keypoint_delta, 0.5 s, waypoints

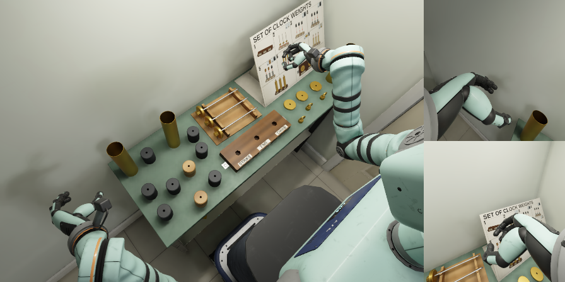R 233 569 577, -71 70 12, 15 -1 99, 10, tips 14 23 91, 15 55 92, 5 36 62. L -274 545 137, -7 64 76, 100 0 9, 58, tips 13 -4 104, 20 -74 106, 6 -74 105. Base. Camera 866, 2 89 46, 100 -2 0

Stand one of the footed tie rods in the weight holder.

R344600455585548437552548443t500500500i500499500m500500499 L501500501505499500496499499t500500500i500500500m500500500 B500500500
